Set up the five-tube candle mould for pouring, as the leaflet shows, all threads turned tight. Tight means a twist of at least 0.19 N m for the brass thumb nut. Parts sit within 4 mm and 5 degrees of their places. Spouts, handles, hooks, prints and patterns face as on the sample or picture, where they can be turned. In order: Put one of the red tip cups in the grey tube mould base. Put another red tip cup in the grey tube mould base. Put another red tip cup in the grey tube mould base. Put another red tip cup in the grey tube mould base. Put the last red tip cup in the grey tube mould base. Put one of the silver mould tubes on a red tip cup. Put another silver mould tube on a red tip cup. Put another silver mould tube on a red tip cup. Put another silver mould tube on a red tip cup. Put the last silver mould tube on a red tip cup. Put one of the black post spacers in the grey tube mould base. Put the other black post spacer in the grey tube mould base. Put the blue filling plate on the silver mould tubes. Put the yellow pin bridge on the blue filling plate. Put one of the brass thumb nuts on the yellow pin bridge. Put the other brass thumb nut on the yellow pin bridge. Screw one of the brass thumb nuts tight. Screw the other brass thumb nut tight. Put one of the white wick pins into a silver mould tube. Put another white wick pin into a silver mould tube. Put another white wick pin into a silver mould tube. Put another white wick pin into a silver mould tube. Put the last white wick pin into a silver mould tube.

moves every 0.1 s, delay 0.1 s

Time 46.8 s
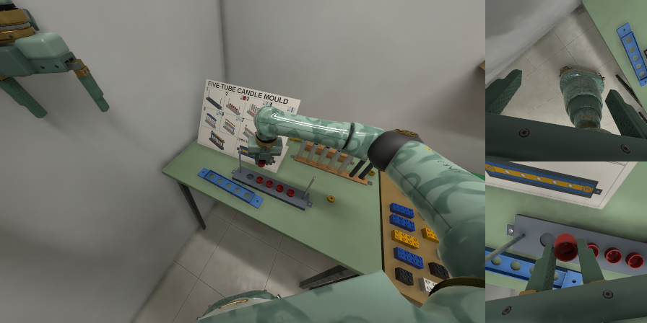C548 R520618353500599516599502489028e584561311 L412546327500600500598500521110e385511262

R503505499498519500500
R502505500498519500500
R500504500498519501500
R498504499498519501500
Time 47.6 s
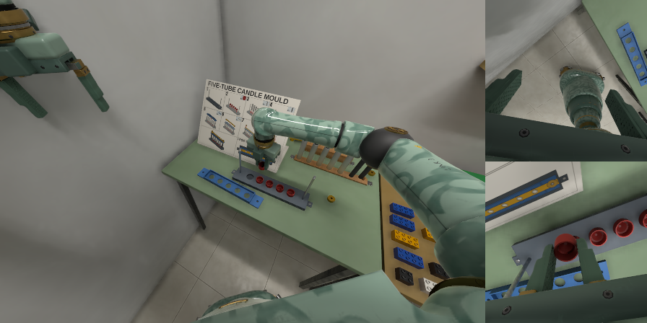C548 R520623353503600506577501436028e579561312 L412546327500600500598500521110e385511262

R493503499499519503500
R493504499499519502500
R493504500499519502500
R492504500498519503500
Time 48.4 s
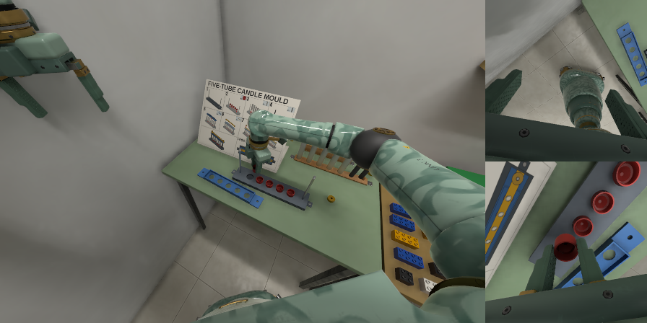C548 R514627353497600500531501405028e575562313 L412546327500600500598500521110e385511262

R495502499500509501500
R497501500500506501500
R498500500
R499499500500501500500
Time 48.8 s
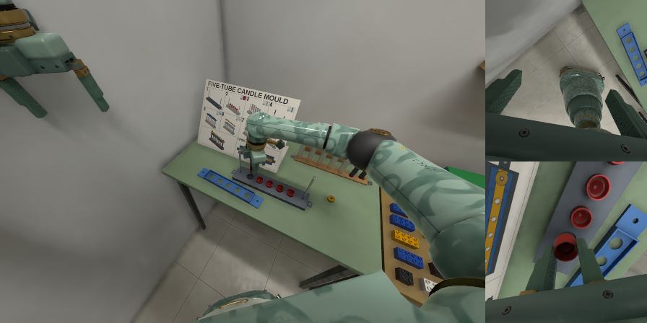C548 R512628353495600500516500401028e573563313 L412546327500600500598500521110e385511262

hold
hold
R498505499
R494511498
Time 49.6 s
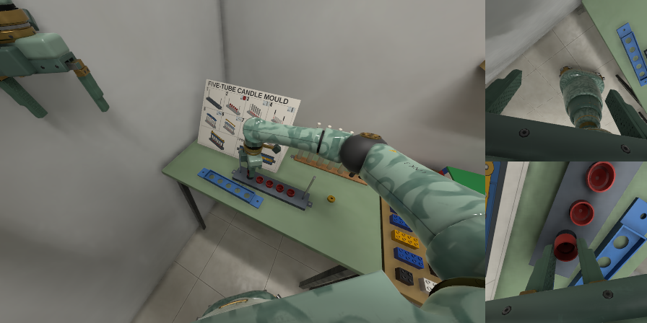C548 R508634352495600499515500401028e569566312 L412546327500600500598500521110e385511262

R500509499
R501508499
R500506500
hold
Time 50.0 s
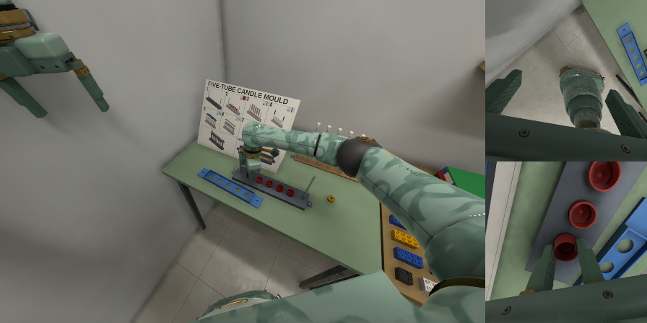C548 R508638353495600500515500401028e568568312 L412546327500600500598500521110e385511262

hold
hold
R500499500500500501510
R500499500500500501508
R500499500500500500500
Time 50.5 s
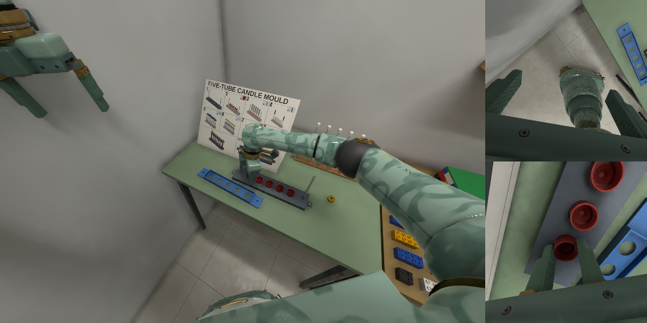C548 R508638353495600499515500401030e568568312 L412546327500600500598500521110e385511262

hold
R500495499
R500487499
R502475501
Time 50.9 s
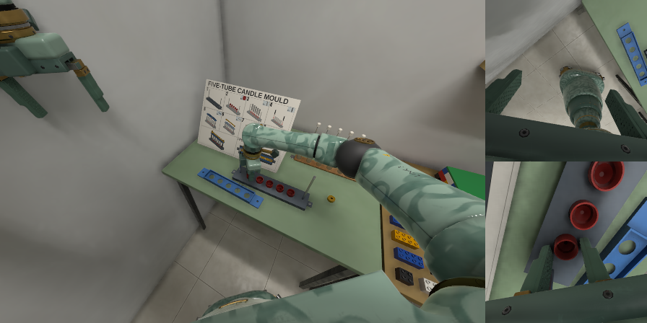C548 R508638352495600499515500401036e568568312 L412546327500600500598500521110e385511262

R506463502e512472508
R514458504501495499500e516463509
R524462506501485498500e521469504
R533469508502476498497
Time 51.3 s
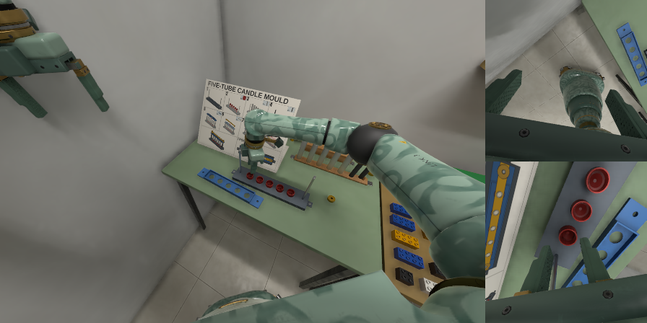C548 R511624353495600500518501402036e573557314 L412546326500600500598500521110e385511262

R540478510502469497500
R545484512503465496500
R548488513503463496500
R550489513504463496500
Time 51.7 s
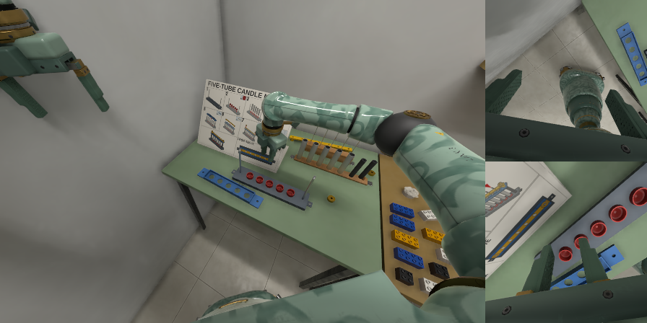C548 R527613358498600504557504418033e585552312 L412546327500600500598500521110e385511262

R550490513504464496500
R548490515504464495500
R544491517503463495500
R539493520503464496500
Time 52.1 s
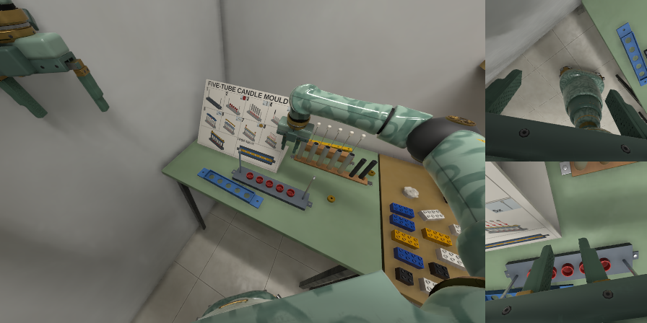C548 R548609364501599511592504460033e598551307 L412546327500600500598500521110e385511262

R536495524504465498500
R530497526504468499500
R524499527504473500500
R515499524503479500500
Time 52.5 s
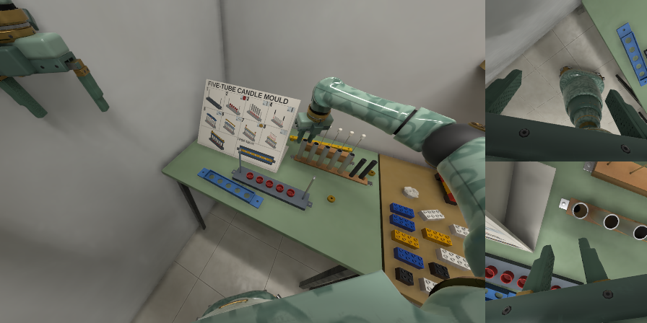C548 R564607374498599517600501510033e603552303 L412546327500600500598500521110e385511262

R508500517502485500500
R503500510502491500500
hold
hold
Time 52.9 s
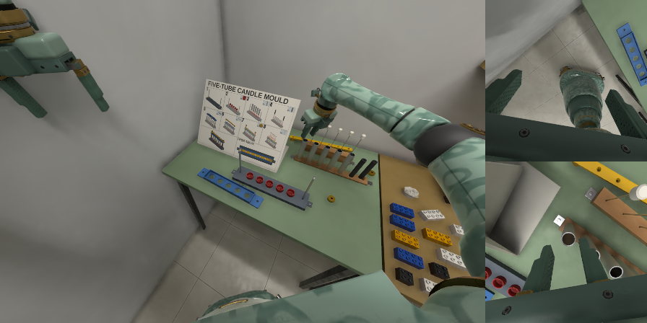C548 R569607382493598519594500533033e601554305 L412546326500600500598500521110e385511262

hold
R500500500
hold
hold
R500507500
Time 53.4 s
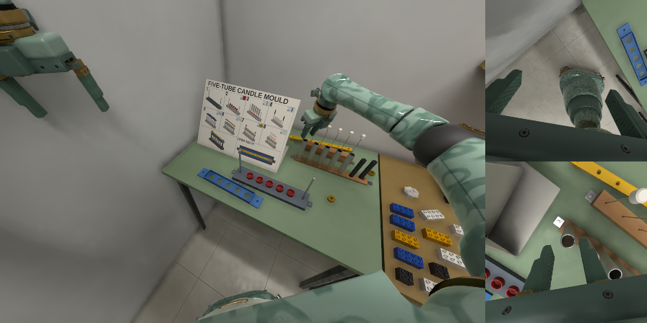C548 R569607382493598520594500533033e601554305 L412546327500600500598500521110e385511262

R500515501
R500521501
R501523500
R500520500
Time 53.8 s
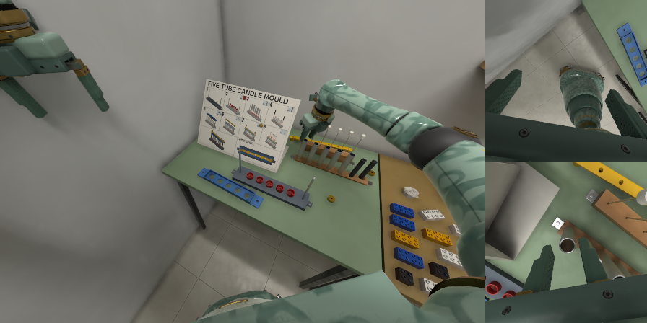C548 R569613383493598520594500533033e600556305 L412546327500600500598500521110e385511262

R500514500
R500506499
hold
hold
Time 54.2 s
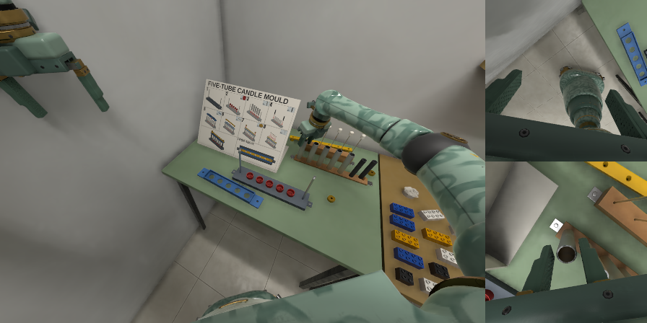C548 R569619383493598520594500533033e599559305 L412546326500600500598500521110e385511262

R500500500500500500480
hold
hold
R500499499
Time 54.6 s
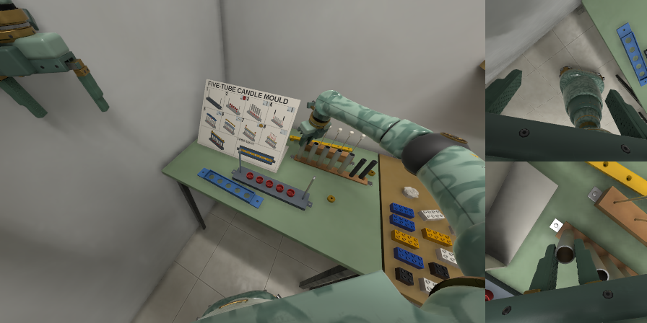C548 R569619383493598520594500533022e598559305 L412546327500600500598500521110e385511262

R500497499
R500490500
R499480499
R494471492
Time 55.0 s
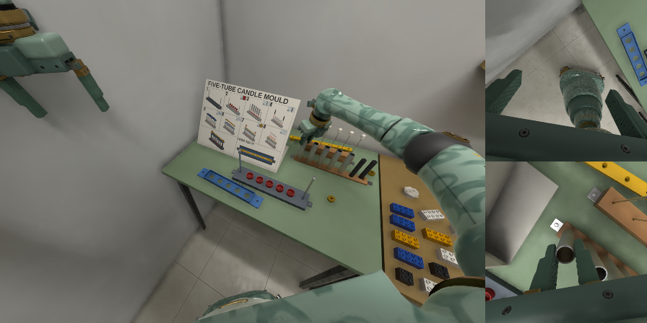C548 R569617383493598520594500533022e599558305 L412546326500600500598500521110e385511262

R488467483
R478478471500501500500
R470491462
R466499457499501500500
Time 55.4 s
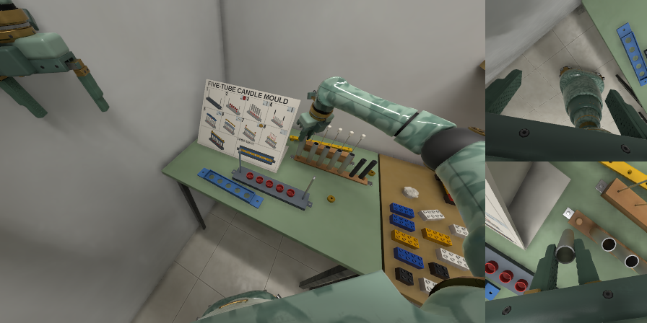C548 R560606372494598521595499532022e605554302 L412546327500600500598500521110e385511262

R465500456
R462500458499501501500
R459500461
R454501469500501500500e483498512
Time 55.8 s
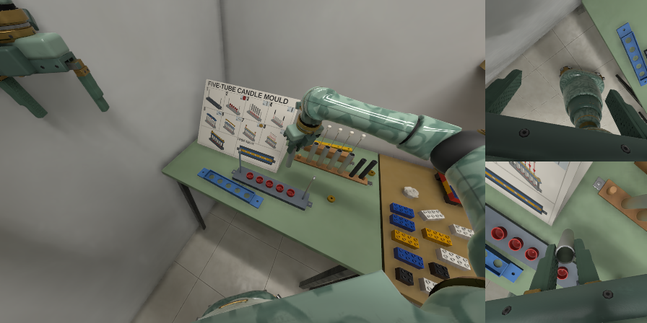C548 R546606356493598520595500531022e607554300 L412546327500600500598500521110e385511262

R448501478
R446501490500501500500
R447501499500501500500
R454501506500501500500
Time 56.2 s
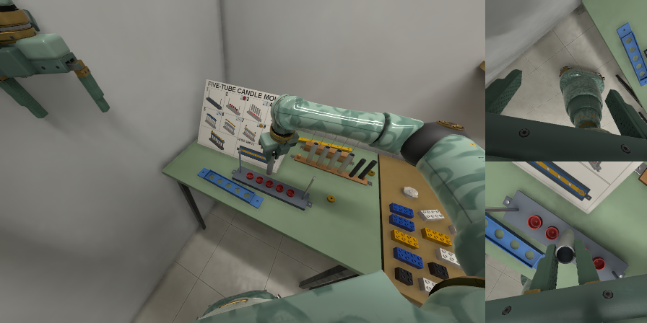C548 R524607349494598520595500530022e596554307 L412546327500600500598500521110e385511262

R462500508
R473500507
R483500505501500501500
R492500502
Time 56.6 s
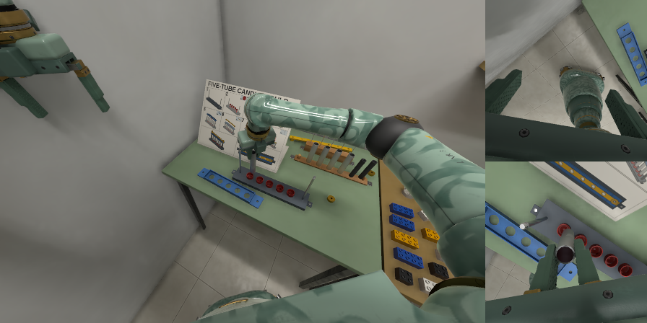C548 R509608352494598520596500529022e579555314 L412546327500600500598500521110e385511262

hold
hold
R501499500
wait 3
R501499500
hold
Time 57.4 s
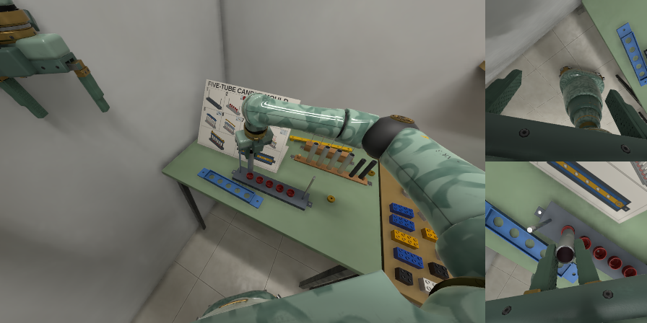C548 R509608352494598520596500529022e578555314 L412546327500600500598500521110e385511262

hold
hold
R499507499
R498514498
R498515498
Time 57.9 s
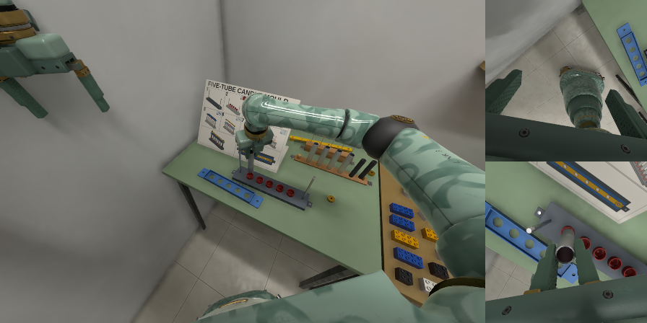C548 R508610353494598520596500529022e578557314 L412546327500600500598500521110e385511262

R499513498
R500513499
R501513499
R500512499
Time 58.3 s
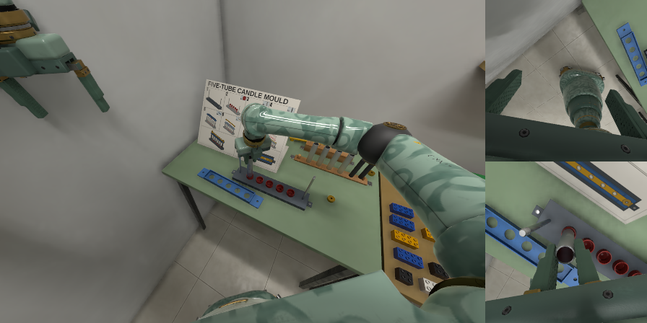C548 R508615352494598520596500529022e578559313 L412546327500600500598500521110e385511262

R500511500
R500508500
hold
hold
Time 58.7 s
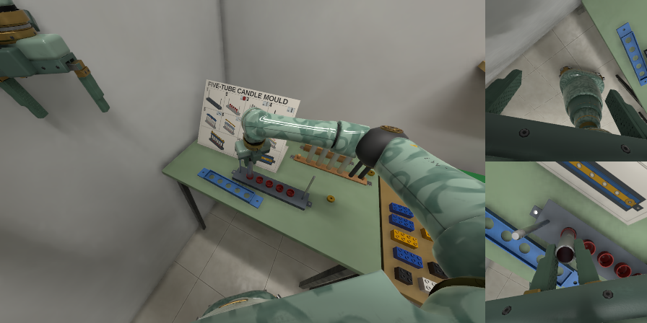C548 R508618353494598521596500529022e577561313 L412546327500600500598500521110e385511263

R500508499
R500509499
R500510499
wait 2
R500507499
R500504499
R500501499
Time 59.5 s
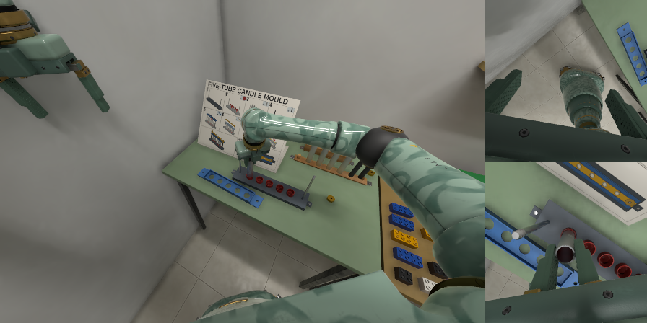C548 R508618353494598521596500529022e577561313 L412546327500600500598500521110e385511263

R500499499499500500510
R500499499499500500508
hold
hold
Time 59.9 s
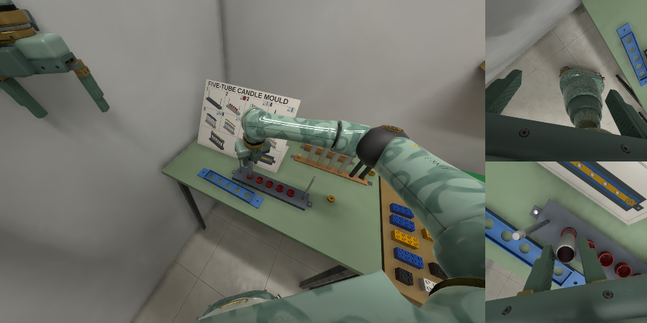C548 R508617352494598520596500529032e577560313 L412546327500600500598500521110e385511262

R500497499
R500490499
R502481501
R512475504499500500500
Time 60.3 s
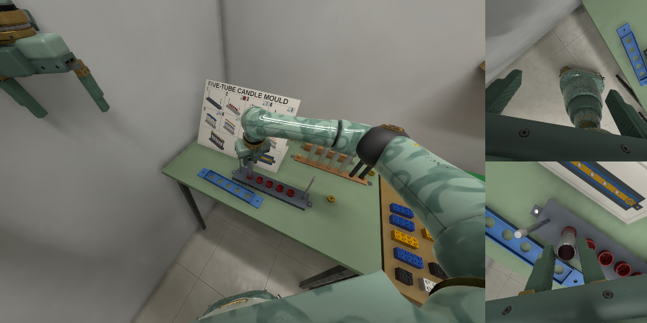C548 R508616352494598520596500529030e578560313 L412546327500600500598500521110e385511262

R524474508498500499503
R537482513497500499500
R547493516496501499500
R551499518495501499500
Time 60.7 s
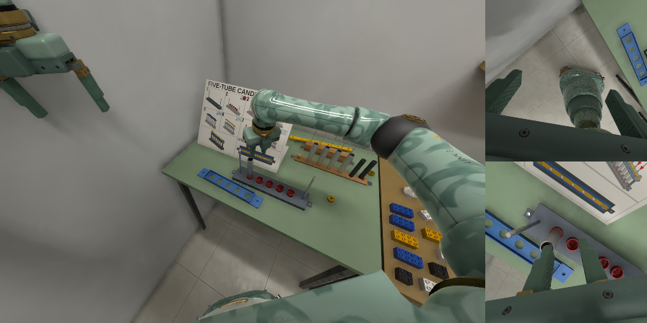C548 R520606357495598517596500529033e587553312 L412546327500600500598500521110e385511262

R552500518495500498500
R551500518496500498500
R551500518496500499500
R552500518496500499500
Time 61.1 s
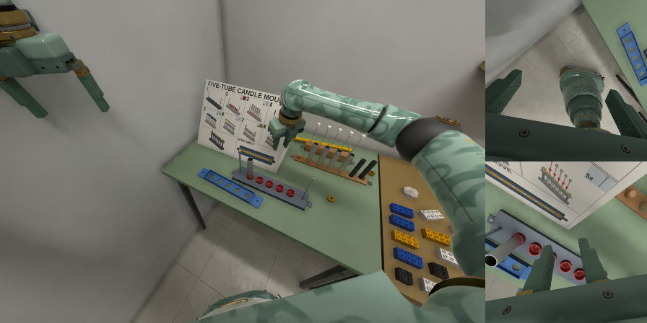C548 R542606364497599510596500528033e596552308 L412546327500600500598500521110e385511262

R552500518496500499500
R551501517496500498500
R549501516496500498500
R543501514496500499500
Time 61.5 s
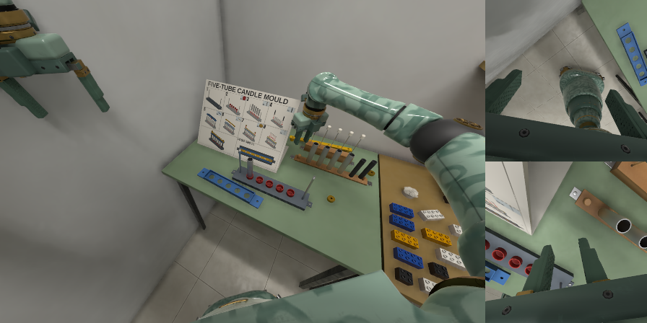C548 R562606371498600505596501529033e599552306 L412546327500600500598500521110e385511262

R535501512497500499500
R524500509
R516499506499500498500
R508499502
